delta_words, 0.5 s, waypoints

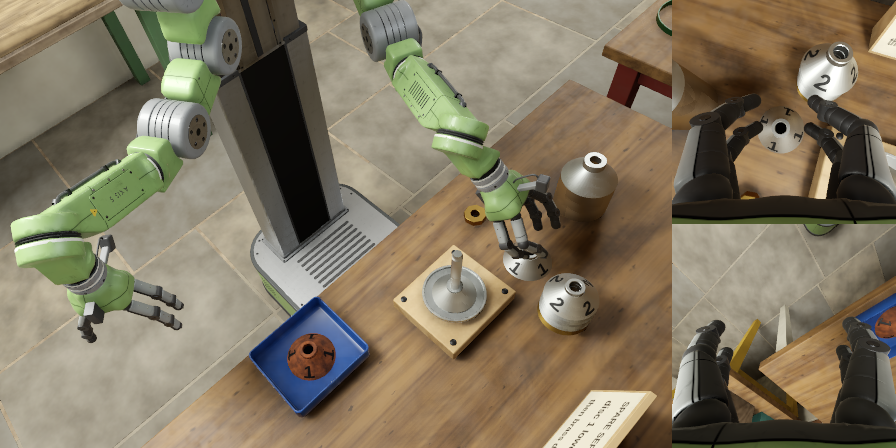R -453 785 387, 0 100 0, 100 0 9, 126, tips 18 -74 147, 18 74 147, -18 74 147, -18 -74 147. L 251 850 533, 55 77 -33, -51 0 -86, 51, tips 19 34 147, 18 -34 147, -18 -34 147, -18 34 147. Base. Camera 943, -11 81 57, 99 14 0

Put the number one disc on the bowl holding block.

R right 0t500500500i500500500m500500500r500500500 L right 6 down 10 away 2 ccw 1 close 1t500499500i500501500m500501500r500499500 B500500500
